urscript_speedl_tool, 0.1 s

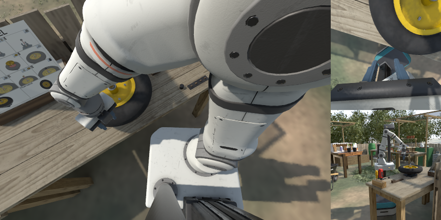R -211 503 176, -1 100 0, 57 1 82, 40. Base. Head 2 66. Camera 736, 0 91 41, 100 0 0

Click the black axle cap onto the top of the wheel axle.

speedl(in_tool([-0.061, 0.268, 0.055, -0.01, -0.03, -0.15]), a=5)
rq_move(162)
set_base([0.000, 0.000, 0.00])
set_head([0.00, 0.00])
